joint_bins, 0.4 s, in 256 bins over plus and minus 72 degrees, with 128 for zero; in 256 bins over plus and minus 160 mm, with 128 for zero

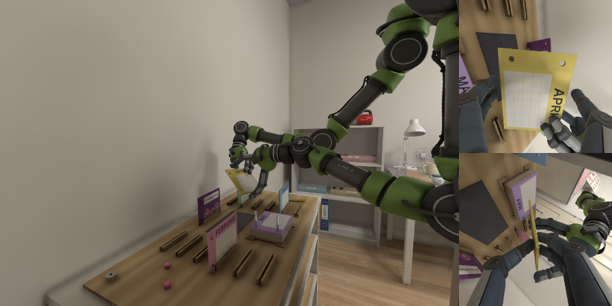R joints -6 34 71 35 -100 -140, 578 -8 188, -59 66 -47, -67 -8 73, 0, tips 0 -8 144, 12 8 146, -12 7 146. L joints -29 -11 119 -47 -31 -144, 557 59 176, 72 0 -69, 68 -19 71, 117, tips 0 67 146, 12 -66 147, -12 -67 147. Torso joints 644. Base. Camera 241 731 357, 48 -87 -11, -88 -48 -3

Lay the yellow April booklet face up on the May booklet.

128 128 128 128 128 128 0 128 128 128 128 128 128 128 128 128 128 128 128 128 128 128 191 128 118 128 128 138 128 128 137 128 128 128 128 128
